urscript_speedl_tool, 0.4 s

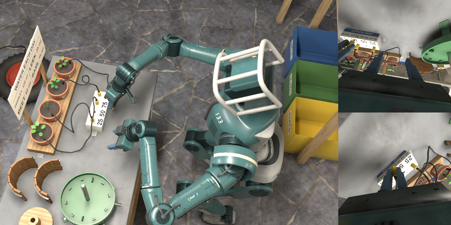R -136 1549 855, -29 94 -16, -54 -30 -78, 13. L -117 1502 679, -60 79 16, -25 1 -97, 60. Base. Camera 1659, 6 88 47, 100 -7 0

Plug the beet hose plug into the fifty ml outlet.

speedl(in_tool([-0.045, 0.049, 0.017, 0.07, -0.39, -0.60]), a=5) # right
rq_move(254) # right
speedl(in_tool([0.000, 0.000, 0.000, 0.00, 0.00, 0.00]), a=5) # left
rq_move(116) # left
set_base([0.000, 0.000, 0.000])
